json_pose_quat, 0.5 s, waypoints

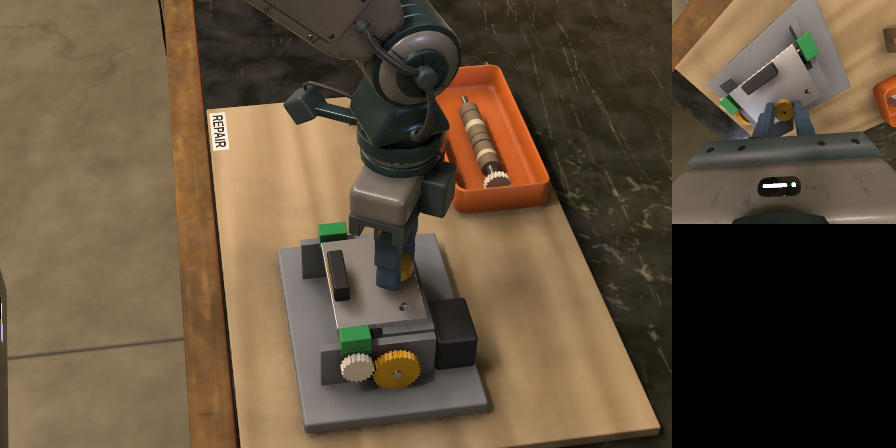R 531 29 101, 0 -1 -100, 57 82 0, 27. Base. Camera 326 -644 784, 16 72 -67, 97 -22 0
{"arm": {"position": [0.531, 0.029, 0.101], "rotation": [0.003, 0.297, 0.955, -0.003], "gripper": 0.027}, "base": [0.000, 0.000, 0.000]}

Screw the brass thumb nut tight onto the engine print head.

{"arm": {"position": [0.531, 0.028, 0.101], "rotation": [0.004, 0.762, 0.647, -0.001], "gripper": 0.000}}
